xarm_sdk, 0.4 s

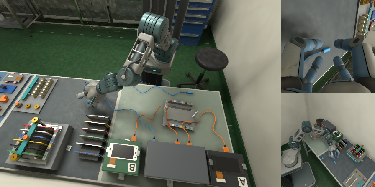R 548 -191 54, 5 -71 -70, -67 -54 51, 45, tips 0 -32 158, 32 0 158, 0 32 157, -32 0 157. Base. Camera 822 217 689, -51 -18 -84, -34 94 0
arm.set_servo_cartesian([547.9, -191.0, 53.6, 144.1, -30.4, -31.3])
arm.set_gripper_position(236)
arm.move_thumb(0.0, -31.5, 157.5)
arm.move_index(31.9, 0.0, 157.8)
arm.move_middle(0.0, 32.1, 157.5)
arm.move_ring(-31.6, 0.0, 157.3)
base.move(0.0, 0.0, 0.0)

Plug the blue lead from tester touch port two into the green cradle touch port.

arm.set_servo_cartesian([537.4, -209.3, 48.5, 144.0, -30.7, -35.2])
arm.set_gripper_position(234)
arm.move_thumb(0.0, -31.6, 157.6)
arm.move_index(32.0, 0.0, 157.9)
arm.move_middle(0.0, 32.4, 157.4)
arm.move_ring(-31.5, 0.0, 157.4)
base.move(-0.1, 0.0, 0.0)
